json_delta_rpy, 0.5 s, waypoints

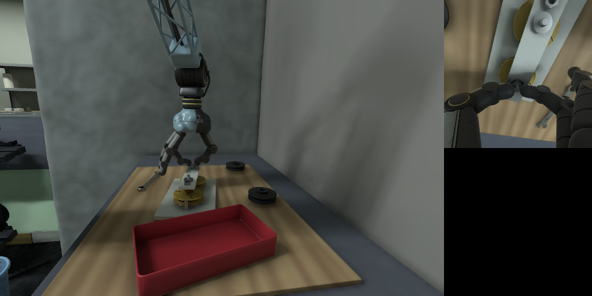R 644 286 103, 0 0 -100, -99 -15 0, 8, tips 0 -18 159, 30 95 177, 0 13 161, -30 94 176. Camera 629 -373 299, 16 96 -21, 99 -16 2

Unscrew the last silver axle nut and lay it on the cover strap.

{"arm": {"position": {"x": -0.1, "y": 1.3, "z": -0.1}, "rotation": {"roll": 0.3, "pitch": 0.3, "yaw": 19.6}, "grip": 0.06, "thumb": {"thumb_x": 0.0, "thumb_y": -1.0, "thumb_z": 0.0}, "index": {"index_x": 0.0, "index_y": -0.1, "index_z": 0.1}, "middle": {"middle_x": 0.0, "middle_y": 1.0, "middle_z": 0.0}, "ring": {"ring_x": 0.0, "ring_y": 0.0, "ring_z": -0.1}}}
